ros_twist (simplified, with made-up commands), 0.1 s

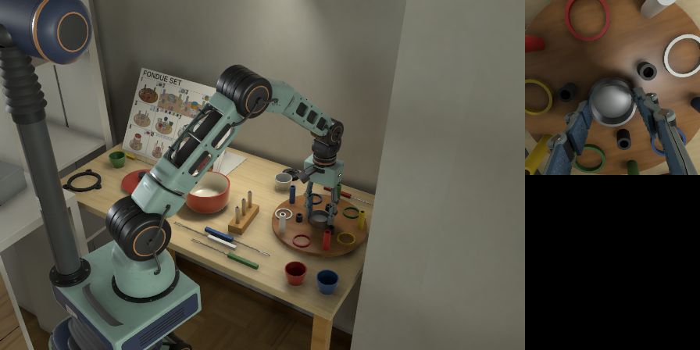R 593 -59 48, 1 0 -100, -19 98 0, 58. Base. Camera -413 -771 997, 61 57 -56, 69 -72 1

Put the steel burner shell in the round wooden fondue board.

twist: {linear: {x: 0.000, y: -0.002, z: -0.004}, angular: {x: 0.00, y: 0.00, z: 0.00}}
gripper: {position: 0.069}
cmd_vel: {linear: {x: 0.000, y: 0.000}, angular: {z: 0.00}}
